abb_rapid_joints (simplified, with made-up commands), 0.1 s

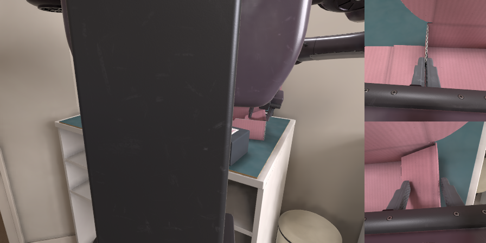R joints 60 51 -74 99 -56 -34 127, 575 -204 72, 49 7 -87, -8 -99 -12, 54. L joints 87 17 -123 92 -28 -48 -39, 597 5 60, 76 -13 -63, -17 -99 -1, 2. Torso joints 743. Base. Camera -334 -56 343, 94 15 -32, 16 -99 1
T_ROB_R: MoveAbsJ [60.0,51.3,-73.7,99.0,-56.1,-34.5,127.3], v10, fine, tool0;
T_ROB_R: g_MoveTo 53.9;
T_ROB_L: MoveAbsJ [87.4,16.6,-123.3,92.3,-27.5,-48.4,-38.6], v10, fine, tool0;
T_ROB_L: g_MoveTo 2.0;
Set_torso [743.1];
Set_base [0.0,0.0,0.0];

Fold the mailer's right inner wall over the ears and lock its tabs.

T_ROB_R: MoveAbsJ [60.1,50.5,-74.3,98.7,-56.6,-36.2,127.4], v40, fine, tool0;
T_ROB_L: MoveAbsJ [87.1,16.6,-123.3,91.9,-27.6,-47.6,-38.7], v30, fine, tool0;
T_ROB_L: g_MoveTo 0.3;
Set_base [-0.1,-0.1,0.0];
